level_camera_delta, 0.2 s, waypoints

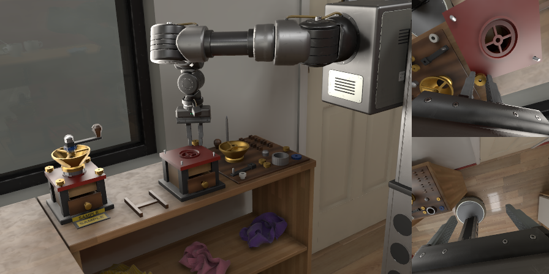R 531 306 1768, 0 100 0, 85 0 52, 110. L -63 548 1446, 1 100 1, -100 0 6, 24. Base. Camera 674, -2 35 94, 100 5 0

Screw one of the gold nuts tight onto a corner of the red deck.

R500500500 L501499501500557501476 B500500500
